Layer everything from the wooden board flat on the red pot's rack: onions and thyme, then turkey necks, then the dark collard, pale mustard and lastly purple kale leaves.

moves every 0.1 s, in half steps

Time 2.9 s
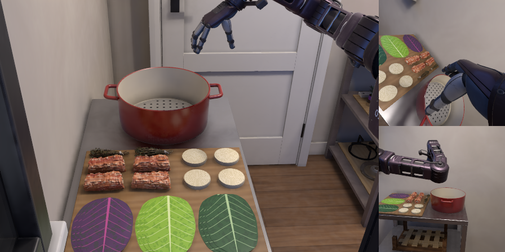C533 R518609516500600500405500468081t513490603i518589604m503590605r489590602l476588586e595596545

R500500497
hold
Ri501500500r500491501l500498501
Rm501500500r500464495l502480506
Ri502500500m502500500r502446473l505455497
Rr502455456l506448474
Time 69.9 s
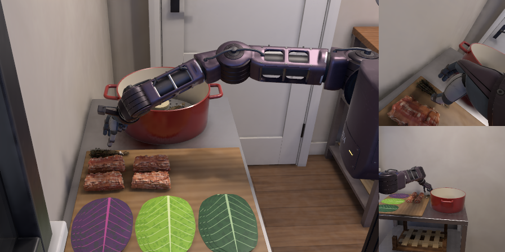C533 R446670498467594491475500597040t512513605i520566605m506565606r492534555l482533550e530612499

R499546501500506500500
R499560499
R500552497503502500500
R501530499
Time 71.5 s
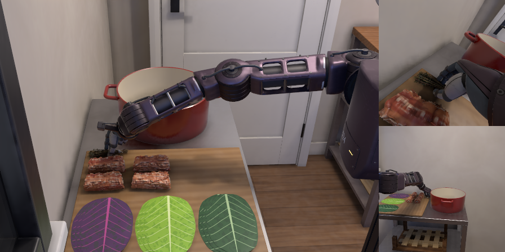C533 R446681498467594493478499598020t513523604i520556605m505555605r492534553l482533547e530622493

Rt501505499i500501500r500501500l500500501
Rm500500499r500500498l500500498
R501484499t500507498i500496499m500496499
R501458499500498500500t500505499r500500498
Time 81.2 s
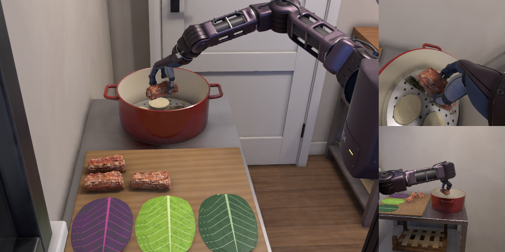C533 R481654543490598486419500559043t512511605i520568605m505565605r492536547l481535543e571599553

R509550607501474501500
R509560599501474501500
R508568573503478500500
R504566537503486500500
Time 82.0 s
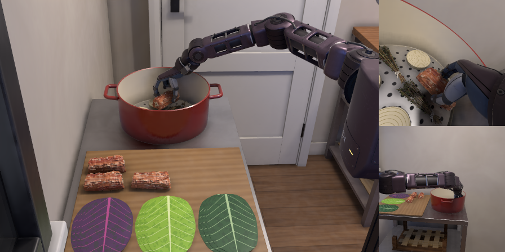C533 R483676567493599484408500540043t512511605i520568605m505565605r492536547l481535543e570611553

R503500497t500498500i500502500m500502500
R503498497t500496500i500504500m500504500
R503498497500498500500t500494500i500508500m500509500r500500501l500500501
Ri500506500r500497503l500500503
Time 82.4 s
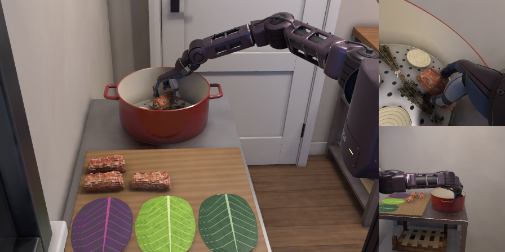C533 R483677567493599484408500540049t512508605i520571606m505568606r492536547l481535543e570611553

Rt501497500i500502500r500498505l500499503
Rr500499503l501498505
Rr500500502
Rr500501503l500500502
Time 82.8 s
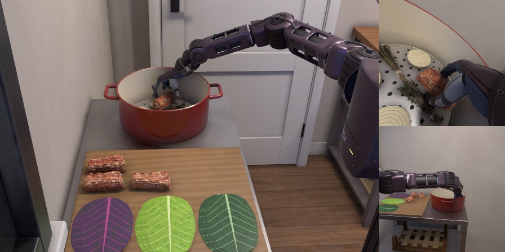C533 R483677566493599484408500540058t513504605i520575606m505575606r492534551l482533548e570611553

Rl500500501
Rr500501503l500500501
Rr500500502
R500494497
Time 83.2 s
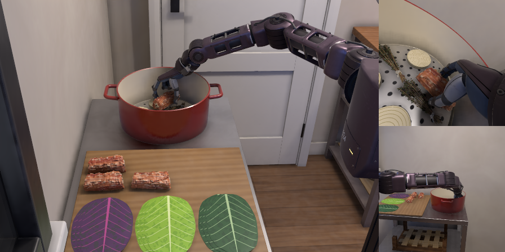C533 R483677566493599484408500540058t513504605i520575606m505575606r492535554l482533549e570611553

R501470496499504501500r500499501
R498440490499508501500l500500501
R492416473499514501500
R482406452497518503500t500494500i500506500m500506500
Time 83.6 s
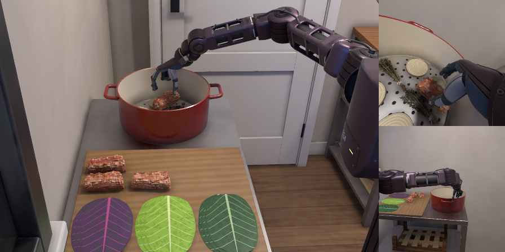C533 R482665563491598484411500546058t513504605i520575606m505575606r492534556l482533550e572607554

R471418429499524504500
R463434413497528506500
R457454399496528504500
R454468394496528504500
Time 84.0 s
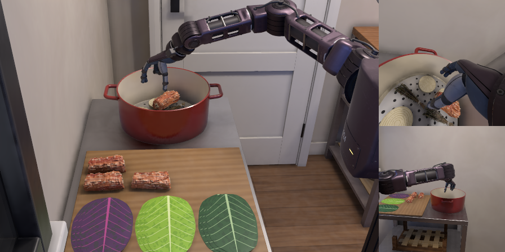C533 R474653546485598484421498561070t513498605i520580606m505580606r492534556l482533550e567600551

R454480391496528504500
R455486390496528504500
R455488390496528504500e429484436
R454488388496528504500e425484425
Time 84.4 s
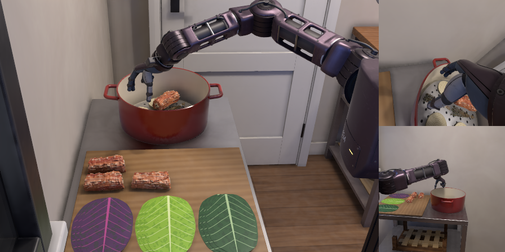C533 R465650525480597485434498575070t513498605i520580606m505580606r492534556l482533550e554597540

R453486390496528504500e429486417
R453490390496528504500e432492409
R453492390497528506500e436496399
R455502390497528506500e441504390
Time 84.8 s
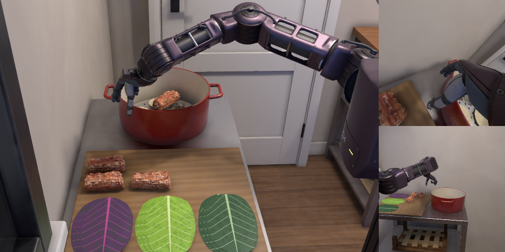C533 R455649504474596487450498586070t513498605i520580606m505580606r492534556l482533550e540595522

R457516394496528504500e444524384
R459534398495528506500e451540380
R466562419497526506500
R477582440499522504500
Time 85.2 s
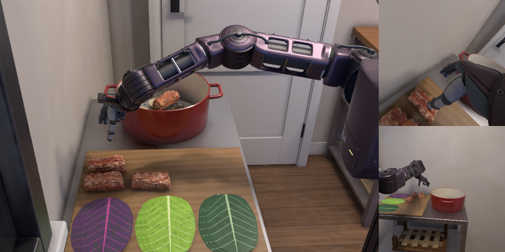C533 R447658486469595490467500594070t513498605i520580606m505580606r492534556l482533550e530602499

R489580468499514504500
R497562486497508503500
R501532499
hold
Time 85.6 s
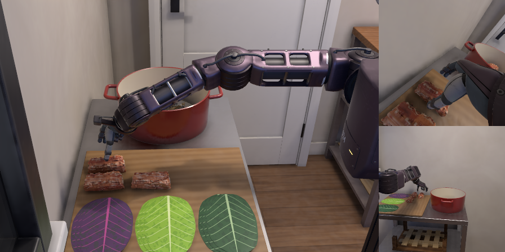C533 R446669483467594490472501596070t513498605i520580606m505580606r492534556l482533550e529612490

hold
R503498497
hold
R501512499
R504534498503502500500
R506552497
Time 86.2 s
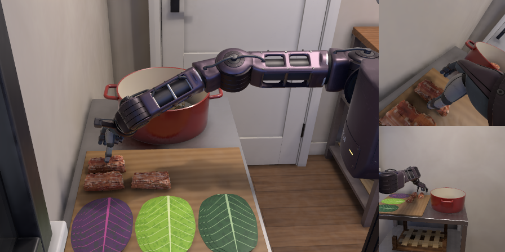C533 R446671483467594490472500596070t513498605i520580606m505580606r492534556l482533550e529614489

R506554497501502501500
R504540498
R503520500
hold
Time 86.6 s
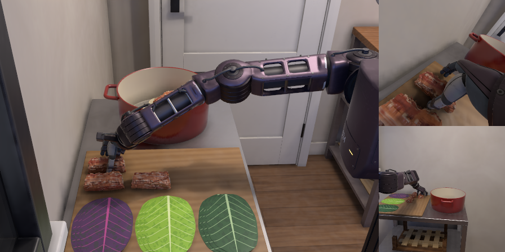C533 R447680483467594491473500596070t513498605i520580606m505580606r492534556l482533550e529620487

hold
Rt500511500i500489500m500489500
hold
Rt500510500i500490500m500489500
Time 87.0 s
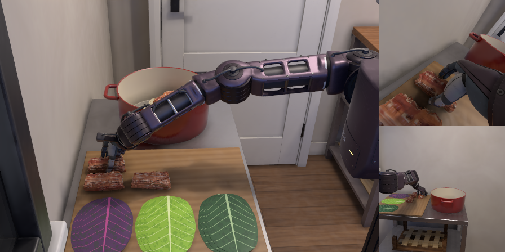C533 R447680483467594491473500596052t513506605i520571606m505571606r492534556l482533550e529620487

Rt500496500i500490500m500488500
Rt500498500i500495500m500495500
Rt500504499i500499499m500498499r500500499l501500499
Rt500512499i500500499m500499498r500500497l501500498
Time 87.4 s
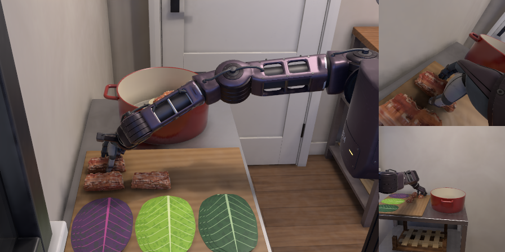C533 R447680483467594491473500596046t513507605i520566605m505566605r492534555l482533550e529620487

Rt500512499i500499499
Ri500495500m500494499l500500498
Rm500493499r500500498l500500498
Rt501508500i499494500r500500498
Rr500500498l501500498
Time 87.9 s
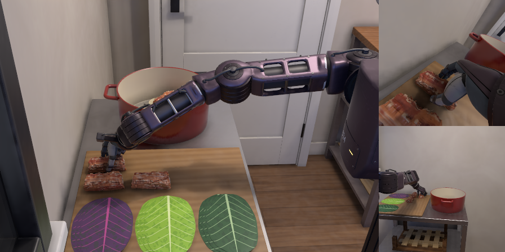C533 R447680483467594491473500596043t512509604i520565605m506565605r492534552l482533547e529620487

Rr500500498
R501492499
R501468499500498500500t501510499i500497499r500500498l500500498
R503436503500494500500e497448530
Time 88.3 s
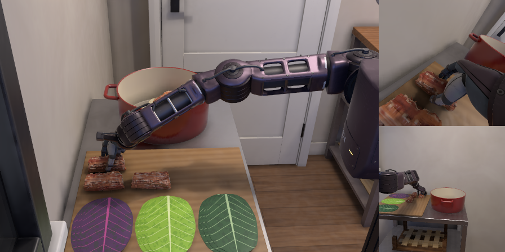C533 R447678483467594491473500596043t513509605i520564605m506565605r492533550l483533545e529619488

R506406514500488500500
R511390529500484500500
R517390552500478500500i500496500r500501499l500501499
R523400571500474500500e536424605
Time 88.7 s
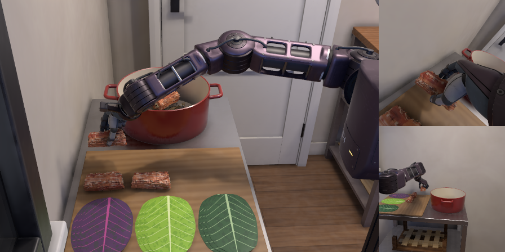C533 R448659488468594488463499593043t513509605i520565605m506565605r492534549l482534544e531603502

R530422588500470500500e549438612
R533440599500468500500e556456610
R535458609501466499500r499501499l500501499
R535468615501466499500
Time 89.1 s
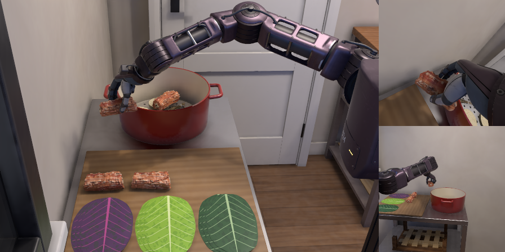C533 R453647505471594482446499584043t513509605i520565605m506565605r492534548l482534543e542594524

R536478616499468499500
R536486616499468499500
R536500613500466500500e564518569
R536516611501466501500e558524558
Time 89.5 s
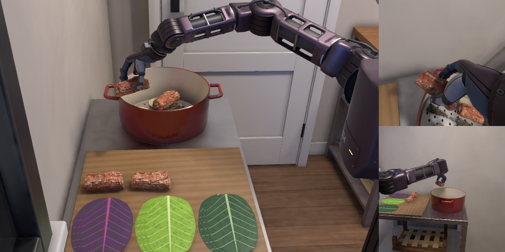C533 R460643528476594476428500570043t513509605i520565605m506565605r491535547l482535543e555596541

R531548592500470500500
R522580570500474500500
R511604538500480500500
R505612513501486501500
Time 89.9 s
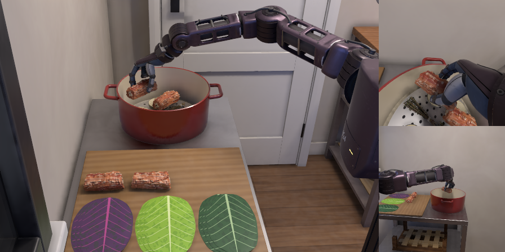C533 R465658546482594470415500553043t513509605i520565605m506565605r491535547l482535543e560605547

R503598500503492500500
R503574497
R503550497500498500500e491524492
R503532497500498500500t501507500i499497500m499496500r500501500e493512493
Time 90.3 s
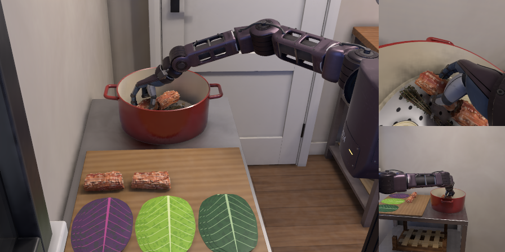C533 R465674546483594470413500550043t513509605i520565605m506565605r491535547l482535543e558614545

R503516497t500502500i500499500m500499500
Rt500499500i500501500m500501500r500499500
Rt500497500i500503500m500503500r500499500
Rt500495500i500505500m500505500
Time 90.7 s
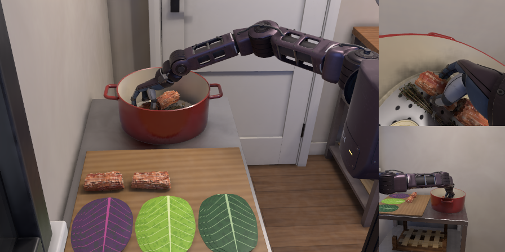C533 R465677546483594470413500549046t513507605i520566605m506566605r492535547l482535542e557614545

Rt500494500i500508500m500508500r500500503l500499503
Rt500497500r500499503
Rt500500499r500499506l501498505
Rt500502500l500499502
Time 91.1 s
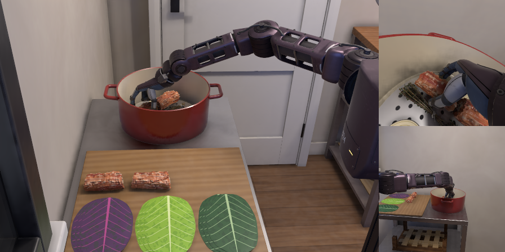C533 R465677546483594470413500549058t513503605i520574606m506574605r492534550l482534546e557614545

Rl501498503
Rr500500502
Rr500500502l501499502
Rl500500501
hold
R503484497l500501501
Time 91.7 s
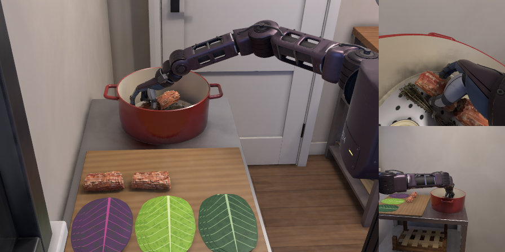C533 R465677546483594470413500549057t513505605i520574605m506574605r492533555l482532549e557614545

R501458496500504500500
R504428490501508499500
R505406480503512497500
R507400460504514496500t500493500i500507500m500506500
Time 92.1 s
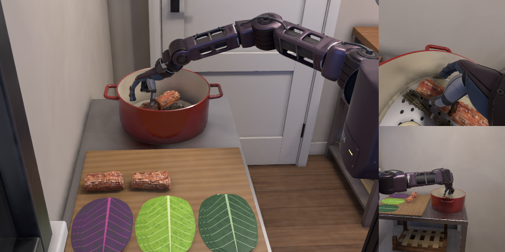C533 R466665545483594472415500553057t513505605i520574605m506574605r492534555l482533550e559608546

R509404440505518494500e503436494
R514422420507522493500
R515442405507524493500m500502500
R518462393507526493500
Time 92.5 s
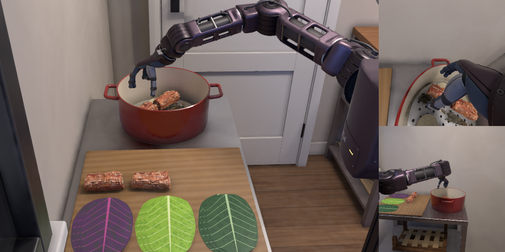C533 R468649531483596478424501565070t513498605i520581606m506580605r492534555l482533550e558596544

R518478388504526493500
R518488385504524493500e456468448
R518496385504524493500e450470437
R519498383507524493500e448464424
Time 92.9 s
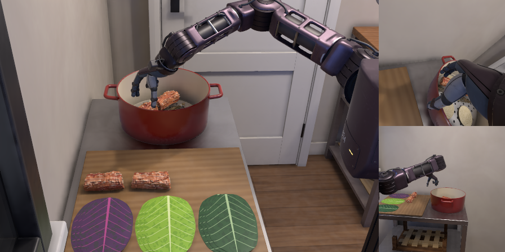C533 R471646512484597484434502575070t513498605i520581606m506580605r492534555l482533550e550590534

R520498382505524491500e449454405
R519502386505524491500e454444388
R518508388505524494500e459448374
R518520390505526494500e461470372
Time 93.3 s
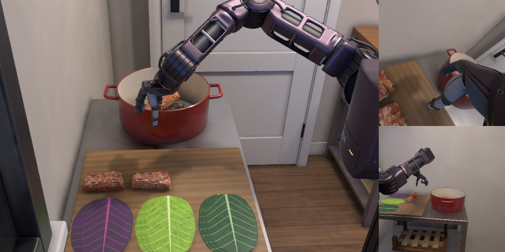C533 R475647487487599491450501586070t513498605i520581606m506580605r492534555l482533550e541580512

R518538396507526493500e462506385
R514560412505522491500e463536405
R511580433504518493500e466556425
R507580460503514497500e474556448
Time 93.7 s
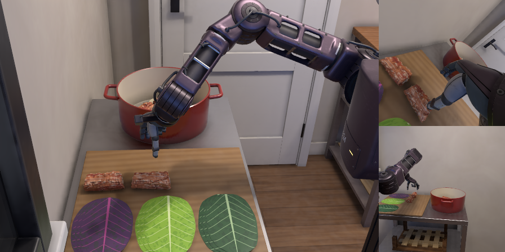C533 R478656471491599496463500593070t513498605i520581606m506580605r492534555l482533550e533585492

R506570479501508499500
R504544493
hold
R501504499500500500500
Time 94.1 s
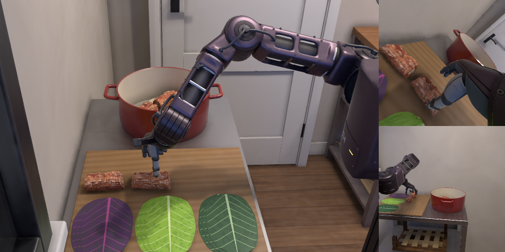C533 R478668467492600498468500595070t513498605i520581606m506580605r492534555l482533550e531592488

hold
hold
R501510499500506500500
R503522497499512501500
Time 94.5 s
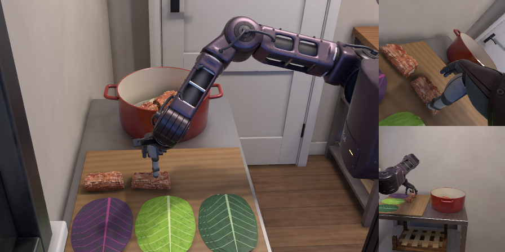C533 R478669467492600498469500595070t513498605i520581606m506580605r492534555l482533550e531593488

R501538496499514501500
R500546497500512500500
R501546499
R501536499
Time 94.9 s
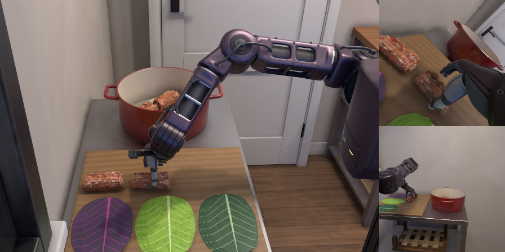C533 R478676467492600498476500597070t513498605i520581606m506580605r492534555l482533550e529600485

R501520499
hold
hold
Rt500505500i500495500m500494500
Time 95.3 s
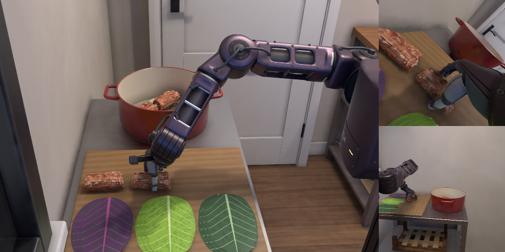C533 R478680467492600498477500597070t513498605i520581606m506580605r492534555l482533550e529602485

Rt500511500i500489500m500488500
Rt500511500i500489500m500488500
Rt500511500i500489500m500488500
Rt500510500i500489500m500489500
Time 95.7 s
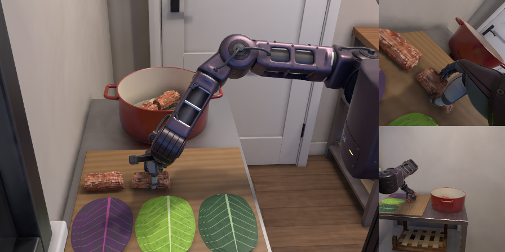C533 R478680467492600498476500597045t513509605i520568606m506566606r492534555l482533550e529602485

Rt500497500i500493500m500494500
Rt500500499i500499500m500499500
Rt501507499i499499499m500499498r500500499l500500499
Rt501513499i499499499m500498498r500500497l500500498
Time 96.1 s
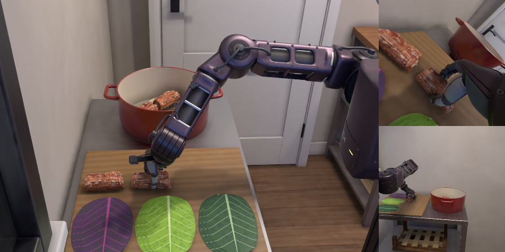C533 R478680467492600498477500597043t513509604i520566605m506564605r492534555l482533549e529602485

Rt501511500m500497499l501500498
Ri500495499m499494499l501500498
Rt500508499i500494500r500500498l501500498
Rm500493499r500500498
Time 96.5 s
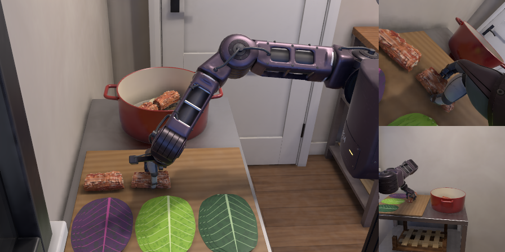C533 R478680467492600498476500597042t513510605i520566605m505563605r492533552l483533547e529602485

Rt500509499m500494499r500500498l500500498
R501482499
R503454500500498500500i500496499m500495499r500500498l500500498e506462505
R503420503500494500500
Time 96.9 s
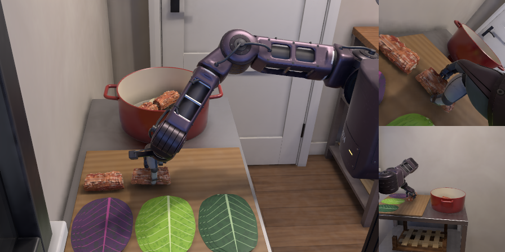C533 R478675467492600498476500597041t513510604i520565605m505563605r492533550l482533545e529599486

R504394507500490500500
R508386521499486499500e525416540
R513388539499482499500r500501499l500501499e534414557
R519404562497478497500e545416569
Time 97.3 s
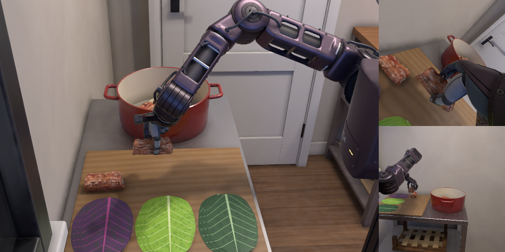C533 R480653472492600496465501594041t513510604i520565605m506563605r492534549l482534544e534583493

R522422584497476497500e554424583
R526448601497474497500e558444596
R529470609497474497500r499501499l500501499e559476613
R532488615497474497500
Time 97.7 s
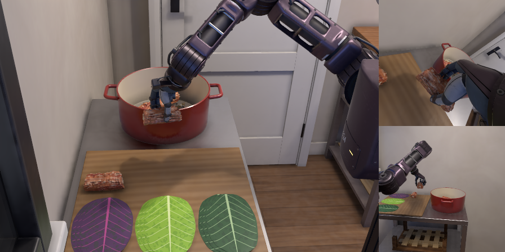C533 R485644492495600492449504586041t513510604i520565605m506563605r492535548l482535543e545572512

R532498618497474497500
R532502615499474499500e570526615
R530504611499474499500r500501499e574550616
R530504614499474499500e581568612
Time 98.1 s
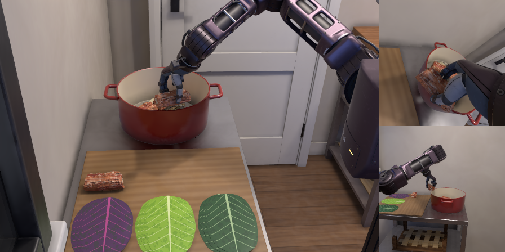C533 R490645516498599490435506575041t513510604i520565605m506563605r491535547l482535543e559577536

R531506616497474497500e587576601
R531510616497474497500e588580585
R530516614499474499500e580580567
R529532607499474499500e571576550
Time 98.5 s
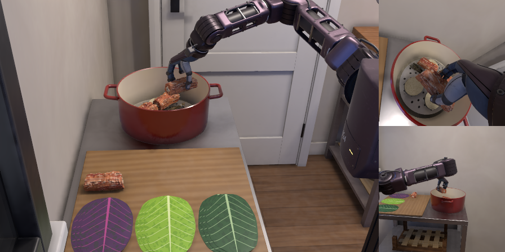C533 R496648539501599488422509562041t513510604i520565605m506563605r491536547l482535543e575593553

R526552595499474499500e558568535
R519576573500478497500e537558521
R511596541501484499500e513544509
R506600514500488500500e496528502
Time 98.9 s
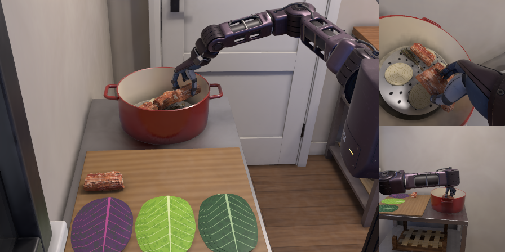C533 R499664552504599488414510551041t513510604i520565605m506563605r491536547l482535543e583604558

R501584501
R500560497500496500500
R501540496
R503526497t500505500i500498500m500498500
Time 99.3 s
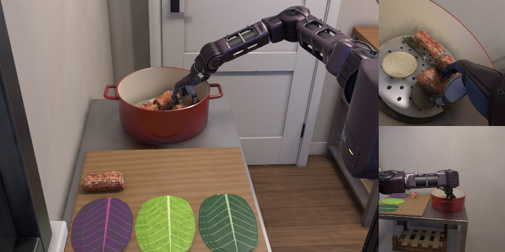C533 R499676552505599487413510548041t513510604i520565605m506563605r491536547l482535543e581607558

Rt499500500i500499500m500499500
Rt500498500i500502500m500502500
Rt500496500i500504500m500504500
Rt501493500i500509500m500512500r500500501l500500501
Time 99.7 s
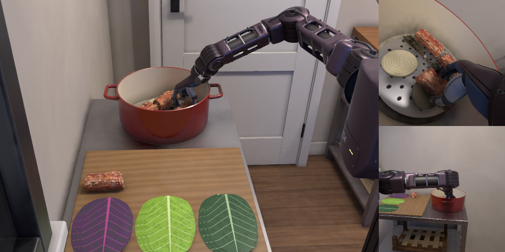C533 R499677552505599488413510548048t512507605i520568605m506566606r491536547l482535543e581608558

Rm500510500r500499503l500498504
Rt500498500i500505500r500498506l500499503
Rt500501500r500499504l501498505
hold
